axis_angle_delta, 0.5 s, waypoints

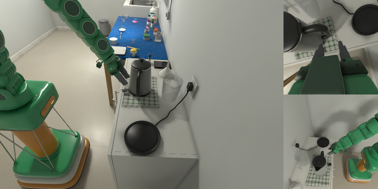R 634 87 178, 55 -6 -83, -10 -99 0, 50. Camera 705 -526 641, 3 73 -68, 100 1 5

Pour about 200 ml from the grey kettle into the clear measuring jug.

position: 4.5 0.4 -2.9; rotation: -0.10 -0.99 0.01 4.7
